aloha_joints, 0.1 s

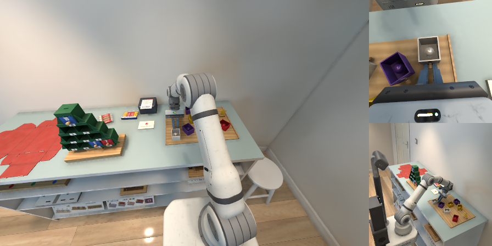R joints -14 42 83 8 88 -169, 537 147 23, -56 1 -83, 1 100 1, 11. Torso joints 408. Base. Camera 6 142 584, 72 -7 -69, -9 -100 0
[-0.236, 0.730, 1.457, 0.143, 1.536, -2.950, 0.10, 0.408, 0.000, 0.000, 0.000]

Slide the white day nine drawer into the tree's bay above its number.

[-0.236, 0.724, 1.453, 0.144, 1.545, -2.948, 0.00, 0.408, 0.000, 0.000, 0.000]
